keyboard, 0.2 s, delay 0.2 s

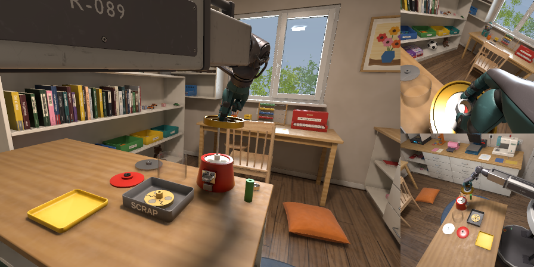R 77 104 667, -27 96 5, 18 0 98, 25, tips 15 26 121, 24 65 123, 7 67 122, -8 29 64, -17 31 57. Base. Camera 380, 1 24 97, 100 -4 0

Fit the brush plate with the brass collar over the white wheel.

> a1 r2 w24 x15
